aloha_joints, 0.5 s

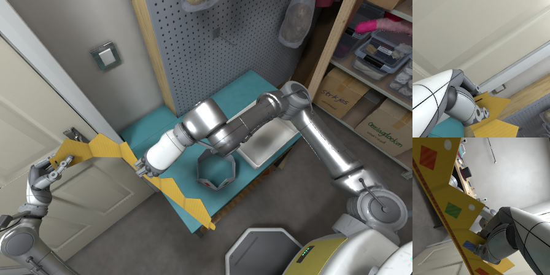R joints 87 40 -50 112 80 -48 -14, 608 126 373, 50 38 -78, -22 92 31, 0, tips 17 43 134, 25 55 135, 6 55 134, -11 53 131. L joints 55 42 1 70 104 -60 48, 814 276 370, -2 -100 6, -100 2 3, 0, tips 17 -41 134, 25 -56 136, 6 -55 134, -11 -53 131. Torso joints 606. Camera 333 143 926, 36 -32 -88, -71 -71 -3
[0.969, 0.738, 0.021, 1.222, 1.809, -1.050, 0.831, 0.00, 0.017, -0.041, 0.134, 0.025, -0.056, 0.136, 0.006, -0.055, 0.134, -0.011, -0.053, 0.131, 1.511, 0.705, -0.880, 1.949, 1.391, -0.842, -0.240, 0.00, 0.017, 0.043, 0.134, 0.025, 0.055, 0.135, 0.006, 0.055, 0.134, -0.011, 0.053, 0.131, 0.606]

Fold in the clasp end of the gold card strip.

[0.988, 0.762, 0.027, 1.261, 1.823, -1.058, 0.922, 0.12, 0.016, -0.033, 0.134, 0.025, -0.066, 0.136, 0.006, -0.065, 0.135, -0.011, -0.064, 0.132, 1.455, 0.780, -0.787, 1.910, 1.765, -0.890, -0.687, 0.00, 0.014, 0.061, 0.127, 0.022, 0.042, 0.130, 0.006, 0.052, 0.132, -0.011, 0.051, 0.130, 0.606]
